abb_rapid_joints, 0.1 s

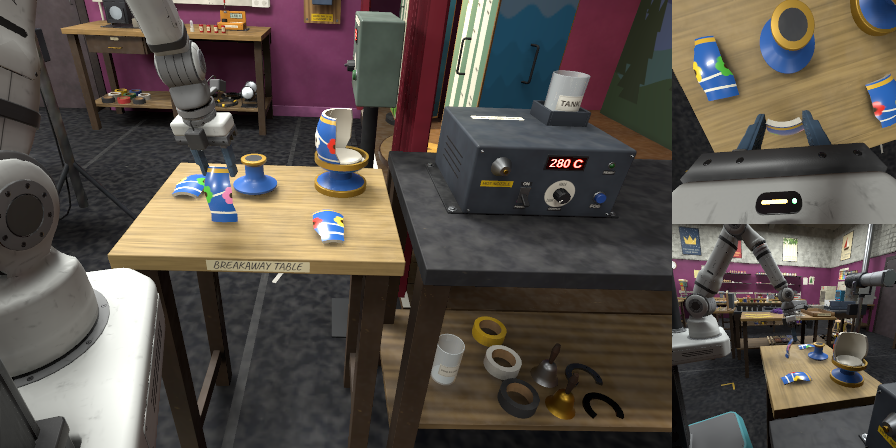R joints 26 24 124 -18 19 18, 476 -229 102, 16 -19 -97, -47 -88 10, 52. Torso joints 544. Camera -360 -228 465, 82 -26 -52, -28 -96 4
MoveAbsJ [26.0,24.0,124.3,-18.0,19.3,18.1], vmax, fine, tool0;
g_MoveTo 52.0;
Set_torso [543.7];

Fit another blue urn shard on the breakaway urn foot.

MoveAbsJ [26.3,23.9,124.3,-16.5,19.6,16.5], vmax, fine, tool0;
g_MoveTo 50.9;
